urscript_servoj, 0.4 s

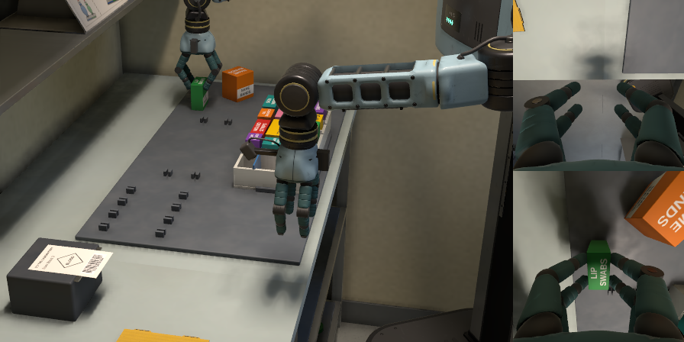R joints 72 60 -84 48 -91 77 15, 512 -550 75, 0 -1 -100, -89 45 0, 26, tips 19 -21 131, 19 22 131, -19 21 131, -19 -21 131. L joints 89 43 -98 76 -89 82 -87, 559 259 135, 0 0 -100, -51 -86 0, 49, tips 19 33 131, 19 -32 131, -19 -32 131, -19 32 131. Torso joints 682. Base. Camera 992 1365 810, -28 -85 -45, -95 31 0
servoj([1.2600, 1.0463, -1.4591, 0.8464, -1.5898, 1.3468, 0.2579]) # right
rq_move(195) # right
set_thumb([0.019, -0.021, 0.131]) # right
set_index([0.019, 0.022, 0.131]) # right
set_middle([-0.019, 0.021, 0.131]) # right
set_ring([-0.019, -0.021, 0.131]) # right
servoj([1.5477, 0.7457, -1.7028, 1.3317, -1.5557, 1.4238, -1.5237]) # left
rq_move(144) # left
set_thumb([0.019, 0.033, 0.131]) # left
set_index([0.019, -0.032, 0.131]) # left
set_middle([-0.019, -0.032, 0.131]) # left
set_ring([-0.019, 0.032, 0.131]) # left
set_torso([0.682])
set_base([0.000, 0.000, 0.0000])

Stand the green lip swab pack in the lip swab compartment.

servoj([1.3149, 1.0934, -1.4514, 0.9446, -1.6101, 1.4110, 0.3114]) # right
rq_move(229) # right
set_thumb([0.019, -0.016, 0.130]) # right
set_index([0.019, 0.014, 0.129]) # right
set_middle([-0.019, 0.015, 0.129]) # right
set_ring([-0.019, -0.015, 0.129]) # right
servoj([1.5479, 0.7468, -1.7028, 1.3332, -1.5559, 1.4235, -1.5233]) # left
set_thumb([0.019, 0.032, 0.131]) # left
set_index([0.019, -0.033, 0.131]) # left
set_base([0.000, 0.000, -0.0003])
